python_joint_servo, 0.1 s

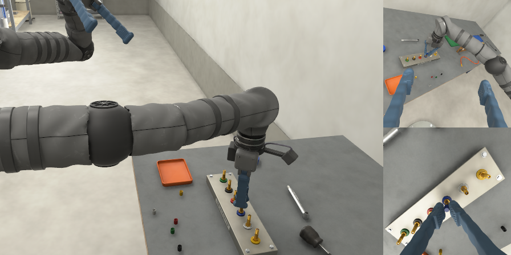R joints 89 -3 -101 32 -112 100 -154, 696 -31 919, 0 1 -100, -39 -92 -1, 9. L joints 61 54 -3 141 -117 111 18, 386 179 1274, 56 -64 -53, -53 -77 37, 124. Camera 468 -668 1469, 13 87 -47, 99 -12 5
right.servo_j([1.551, -0.048, -1.761, 0.557, -1.953, 1.744, -2.680])
right.gripper.move(0.009)
left.servo_j([1.057, 0.947, -0.051, 2.454, -2.044, 1.938, 0.308])
left.gripper.move(0.124)

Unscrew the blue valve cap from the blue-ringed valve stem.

right.servo_j([1.542, -0.054, -1.731, 0.542, -1.983, 1.746, -2.025])
right.gripper.move(0.016)
